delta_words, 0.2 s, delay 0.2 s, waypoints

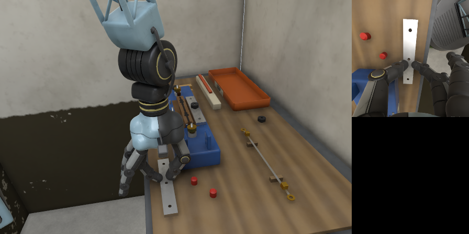R -60 412 440, 0 100 0, -99 0 -14, 6, tips 0 -17 176, 30 95 176, 0 13 179, -30 94 176. Camera 455, -4 50 86, 100 7 0

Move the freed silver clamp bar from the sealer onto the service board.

R down 1 away 1 tipaway 0 open 4t500496499i500522486m500506499r500527483
